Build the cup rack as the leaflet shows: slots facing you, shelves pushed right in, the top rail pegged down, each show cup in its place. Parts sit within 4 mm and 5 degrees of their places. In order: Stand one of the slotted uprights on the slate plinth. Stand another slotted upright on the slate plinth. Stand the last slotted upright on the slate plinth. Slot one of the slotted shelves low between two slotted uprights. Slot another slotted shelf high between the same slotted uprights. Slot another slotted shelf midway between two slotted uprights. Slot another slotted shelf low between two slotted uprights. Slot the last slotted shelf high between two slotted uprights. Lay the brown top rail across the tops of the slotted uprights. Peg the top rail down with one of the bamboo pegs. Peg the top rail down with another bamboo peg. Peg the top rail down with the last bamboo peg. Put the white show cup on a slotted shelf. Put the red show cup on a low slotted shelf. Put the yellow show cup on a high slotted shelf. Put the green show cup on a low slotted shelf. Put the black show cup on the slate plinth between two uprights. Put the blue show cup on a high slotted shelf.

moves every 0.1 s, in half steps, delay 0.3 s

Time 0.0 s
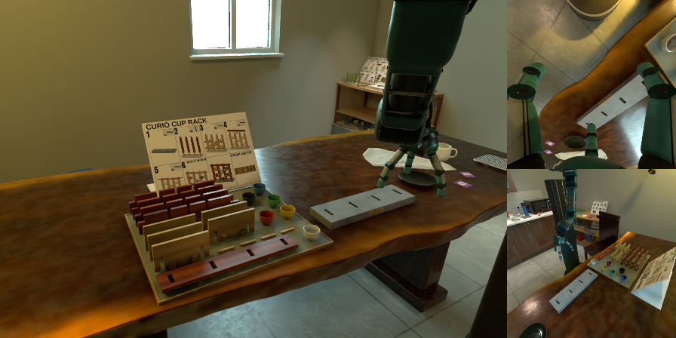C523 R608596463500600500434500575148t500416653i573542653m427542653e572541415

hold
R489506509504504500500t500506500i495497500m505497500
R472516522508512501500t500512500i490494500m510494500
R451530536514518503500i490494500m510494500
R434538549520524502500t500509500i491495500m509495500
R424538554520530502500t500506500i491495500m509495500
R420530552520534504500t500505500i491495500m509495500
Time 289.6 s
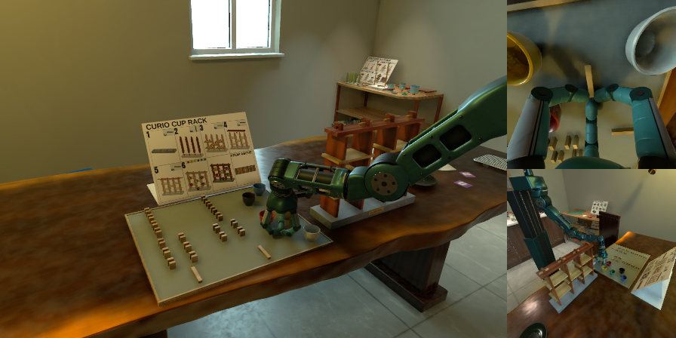C523 R522646473500600500486500401008t500488638i511506638m490505637e574575422

Rt500503499i496498498m502499498
Rt500504498i495497497m503498497
R500496500
R498484500t500504497i494497496
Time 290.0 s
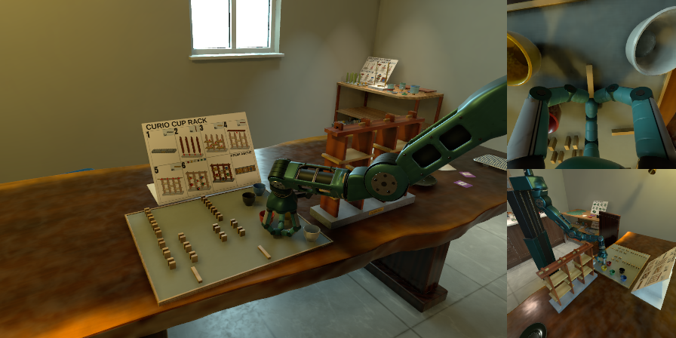C523 R522647473500600500486500401005t500487637i511506637m494503636e574575422

R498468500
R498452500
R498440498
R487428491500492498500
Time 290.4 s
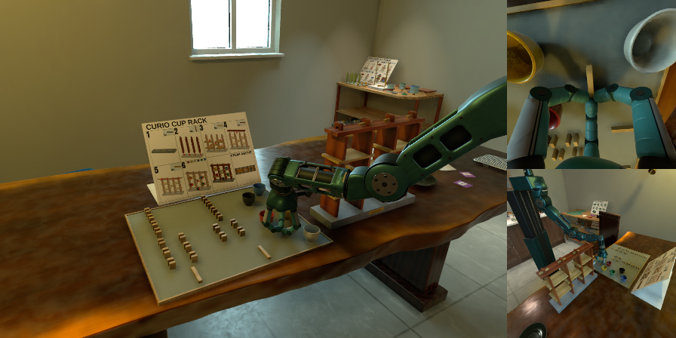C523 R522643473500600500486500401003t500487637i511506637m496502634e575575422

R477416482502482496500
R466408474502476496500
R464410471500474496500
R463410467500474496500
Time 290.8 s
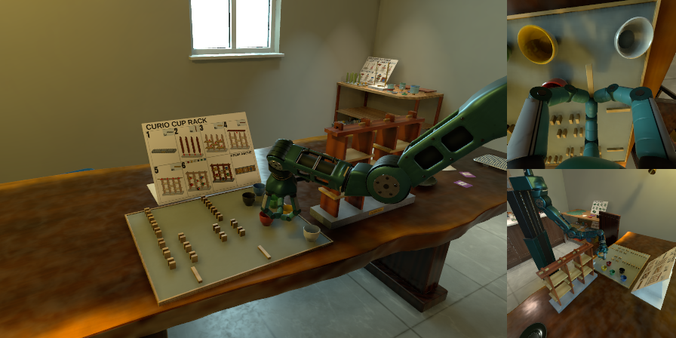C523 R519628471501600501492501400003t500487637i511506637m496502634e574575420

R465410465502474496500
R467408466502472496500
R469412466502472496500
R473416466502474498500
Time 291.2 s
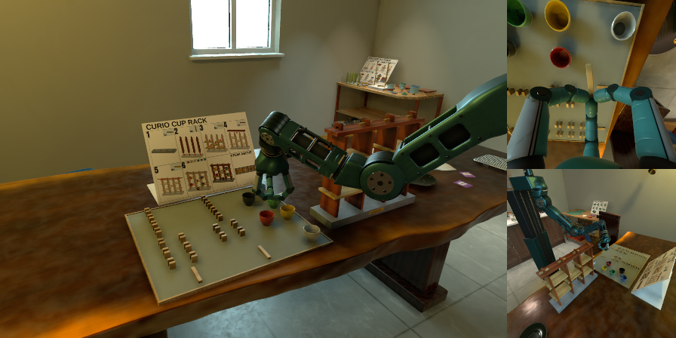C523 R511608464503600502511502401003t500487637i511506637m496502634e568571418

R478422468502478500500
R484438475500482500500
R489458483500488498500
R493478490500494498500
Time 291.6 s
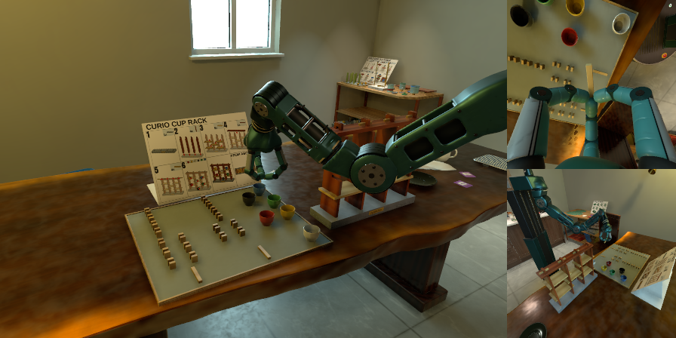C523 R506590457504600505530504405003t500487637i511506637m496502634e562566417

hold
hold
hold
R500496502
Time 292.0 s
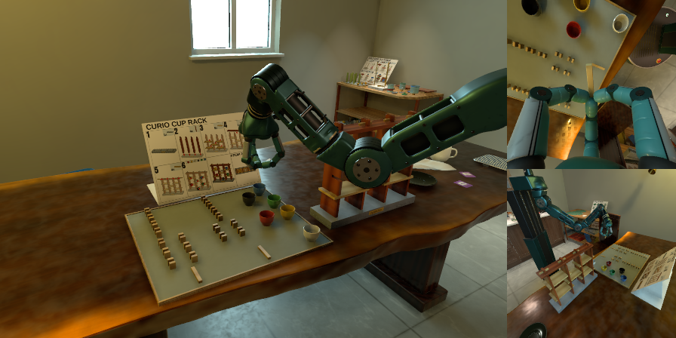C523 R504584455505600505536503407003t500487637i511506637m496502634e559564416

R500486502e500486500
R500472500e502472500
R500458500e500460500
R500448500e498454500
R500448500e498454500
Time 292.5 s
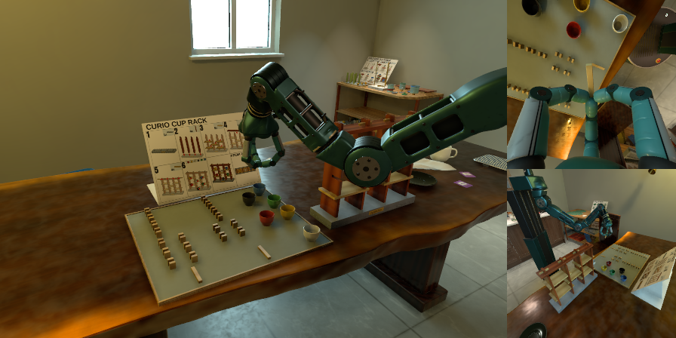C523 R504582455505600505536503407003t500487637i511506637m496502634e559561416

R500454500e500458500
R500462500e502462500
R500462500e502460500
R500460500e502460500
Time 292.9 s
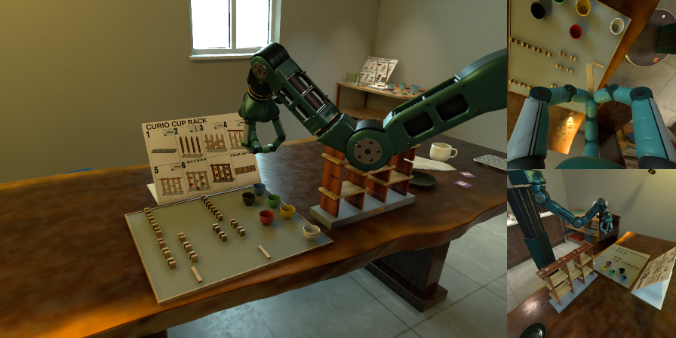C523 R504571455505600505535503407003t500487637i511506637m496502634e559551416

R500458500e500460500
R500462500e502462500
R500462500e502462500
R500468500e504464498
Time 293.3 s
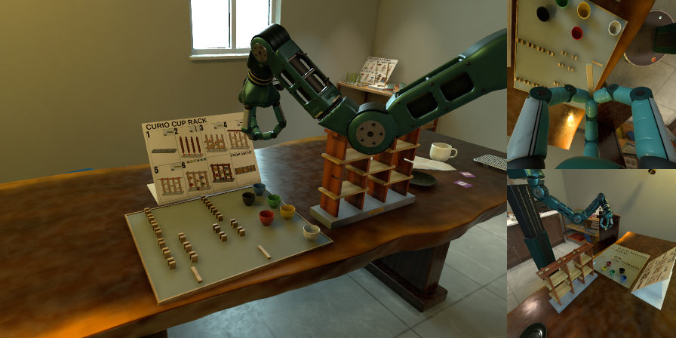C523 R504563455505600505535503407003t500487637i511506637m496502634e559542416

R500480500e506474498
hold
hold
hold
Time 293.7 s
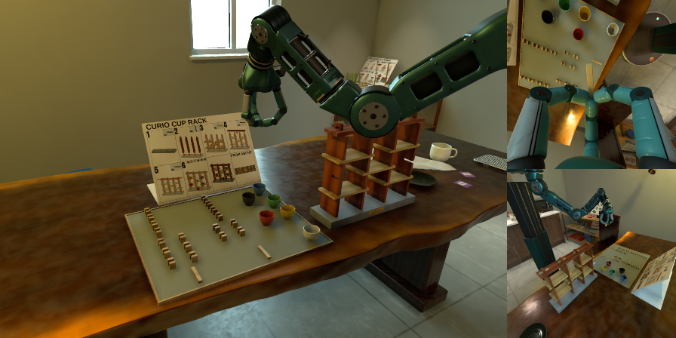C523 R504555455505600505535503407003t500487637i511506637m496502634e559535416

hold
hold
B499500497
B497500486
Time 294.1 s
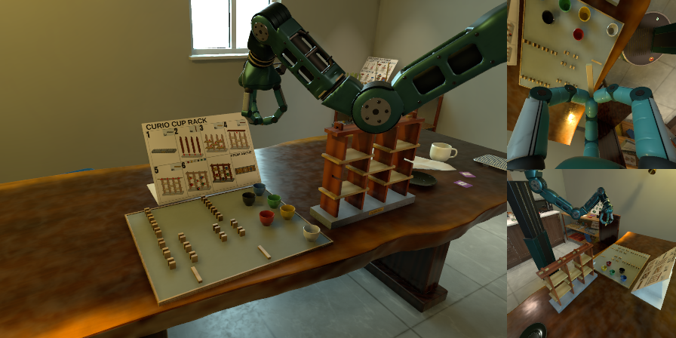C523 R504555455505600505535503407003t500487637i511506637m496502634e559535416

B493500469
R504498502 B489500453
R506496504 B486501442
B485501436
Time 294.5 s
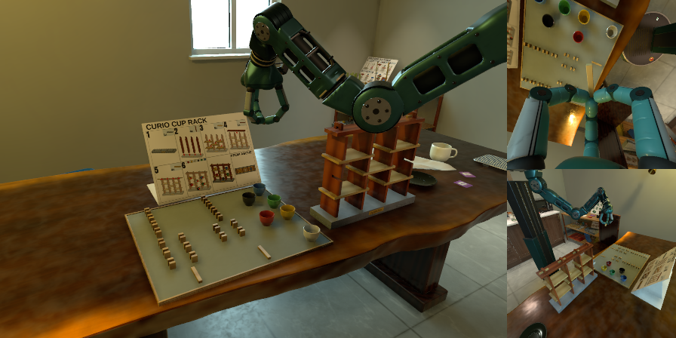C523 R508555460505600505531503405003t500487637i511506637m496502634e562535419

B484501434
B485501436
B487501441
B489501452
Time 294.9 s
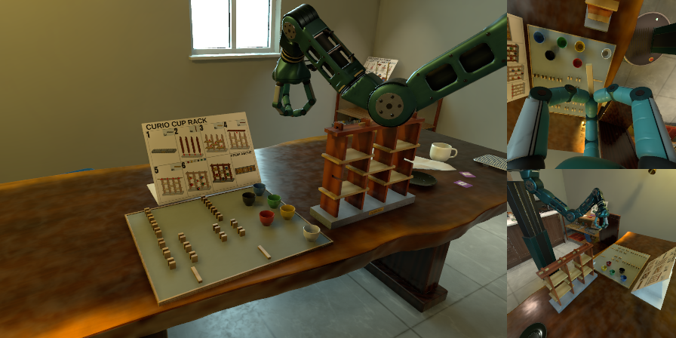C523 R531555480506600504513503401003t500487637i511506637m496502634e575535429

B492500466
B497500483
R496502498
hold
